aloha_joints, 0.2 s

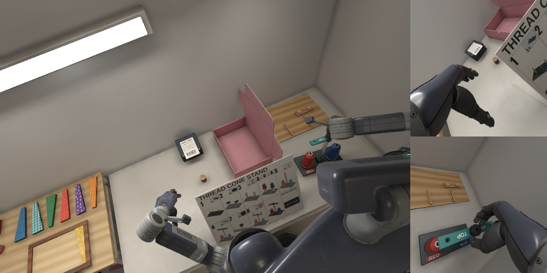R joints 70 96 -99 130 55 -95 114, 376 -317 240, -1 -1 -100, 60 -80 0, 32, tips 15 23 124, 24 70 125, 7 71 125, -10 41 61, -21 39 55. L joints 50 29 -5 107 42 -115 -46, 401 381 218, 0 0 -100, -90 43 0, 96, tips 15 12 123, 21 -106 124, 4 -106 125, -13 -107 122, -28 -104 102. Torso joints 648. Base. Camera 16 249 1151, 56 -10 -82, -41 -89 -18
[0.877, 0.507, -0.083, 1.867, 0.730, -2.008, -0.801, 1.00, 0.015, 0.012, 0.123, 0.021, -0.106, 0.124, 0.004, -0.106, 0.125, -0.013, -0.107, 0.122, -0.028, -0.104, 0.102, 1.229, 1.672, -1.726, 2.273, 0.955, -1.661, 1.992, 0.34, 0.015, 0.023, 0.124, 0.024, 0.070, 0.125, 0.007, 0.071, 0.125, -0.010, 0.041, 0.061, -0.021, 0.039, 0.055, 0.648, 0.000, 0.000, 0.000]

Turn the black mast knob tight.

[0.877, 0.511, -0.082, 1.871, 0.732, -2.014, -0.797, 1.00, 0.015, 0.012, 0.123, 0.021, -0.106, 0.124, 0.004, -0.106, 0.125, -0.013, -0.107, 0.122, -0.028, -0.104, 0.102, 1.390, 1.707, -1.739, 2.327, 0.895, -1.410, 1.702, 0.34, 0.015, 0.023, 0.124, 0.024, 0.071, 0.125, 0.007, 0.071, 0.125, -0.010, 0.040, 0.065, -0.021, 0.039, 0.058, 0.646, 0.000, 0.000, -0.001]
